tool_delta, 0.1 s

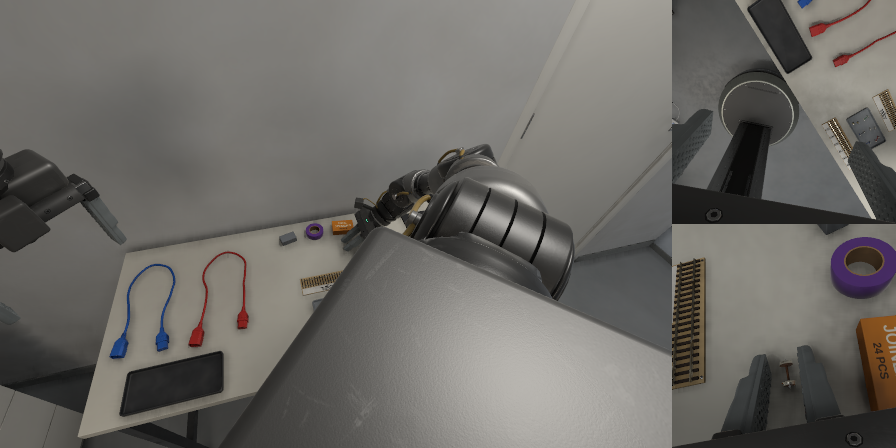R 34 766 604, -69 70 -16, -23 0 97, 23. L -303 291 193, 0 100 0, 52 0 85, 110. Camera 795, 0 75 67, 100 0 0

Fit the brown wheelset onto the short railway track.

R496499505500500500500 L500500500
